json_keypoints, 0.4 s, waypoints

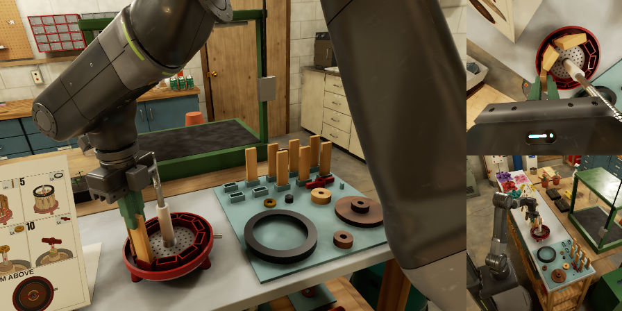R 461 347 160, 0 0 -100, 73 -68 0, 11. Base. Camera -14 273 471, 88 -24 -41, -29 -96 -7
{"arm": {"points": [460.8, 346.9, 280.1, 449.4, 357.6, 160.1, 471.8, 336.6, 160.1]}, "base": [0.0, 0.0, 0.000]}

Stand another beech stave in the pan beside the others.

{"arm": {"points": [460.4, 347.0, 280.1, 442.7, 363.4, 160.0, 478.7, 330.0, 160.2]}, "base": [0.1, -0.2, -0.001]}
